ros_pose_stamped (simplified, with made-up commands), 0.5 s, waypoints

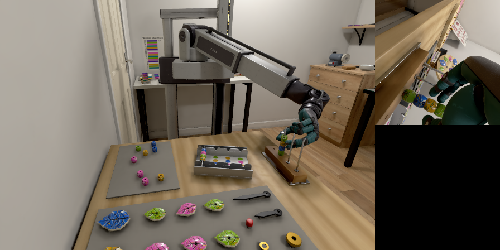R 708 268 81, 22 -93 -31, 97 23 1, 28, tips 15 26 122, 24 69 123, 6 69 123, -8 31 78, -18 32 70. Camera 1247 -14 372, -92 -3 -40, -2 100 -2
pose: {position: {x: 0.7077, y: 0.2677, z: 0.0812}, orientation: {x: 0.506, y: 0.632, z: -0.362, w: 0.462}}
gripper: {position: 0.0278}
thumb: {thumb_x: 0.0148, thumb_y: 0.0260, thumb_z: 0.1222}
index: {index_x: 0.0235, index_y: 0.0688, index_z: 0.1233}
middle: {middle_x: 0.0062, middle_y: 0.0687, middle_z: 0.1230}
ring: {ring_x: -0.0084, ring_y: 0.0313, ring_z: 0.0782}
little: {little_x: -0.0181, little_y: 0.0319, little_z: 0.0704}

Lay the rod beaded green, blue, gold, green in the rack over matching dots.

pose: {position: {x: 0.7077, y: 0.2677, z: 0.0652}, orientation: {x: 0.506, y: 0.635, z: -0.361, w: 0.459}}
gripper: {position: 0.0276}
thumb: {thumb_x: 0.0146, thumb_y: 0.0263, thumb_z: 0.1221}
index: {index_x: 0.0232, index_y: 0.0691, index_z: 0.1232}
middle: {middle_x: 0.0062, middle_y: 0.0693, middle_z: 0.1235}
ring: {ring_x: -0.0084, ring_y: 0.0310, ring_z: 0.0781}
little: {little_x: -0.0176, little_y: 0.0324, little_z: 0.0707}
